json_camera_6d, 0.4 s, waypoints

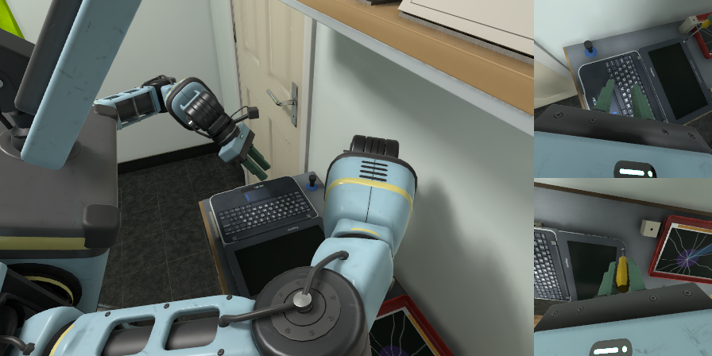R 174 126 648, 4 75 66, 66 48 -58, 19. L -9 -19 824, 65 65 39, -19 64 -75, 31. Base. Camera 663, -3 -76 -65
{"right": {"position": [0.174, 0.126, 0.648], "rotation": [0.754, -0.453, 0.475, 0.656, 0.479, -0.584], "gripper": 0.019}, "left": {"position": [-0.009, -0.019, 0.824], "rotation": [0.734, -0.412, -0.539, -0.189, 0.638, -0.746], "gripper": 0.031}, "base": [0.000, 0.000, 0.000]}

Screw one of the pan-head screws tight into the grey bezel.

{"right": {"position": [0.173, 0.125, 0.649], "rotation": [-0.072, -0.651, 0.756, 0.997, -0.073, 0.032], "gripper": 0.000}, "left": {"position": [-0.009, -0.019, 0.824], "rotation": [0.734, -0.412, -0.539, -0.189, 0.638, -0.746], "gripper": 0.031}, "base": [0.000, 0.000, 0.000]}
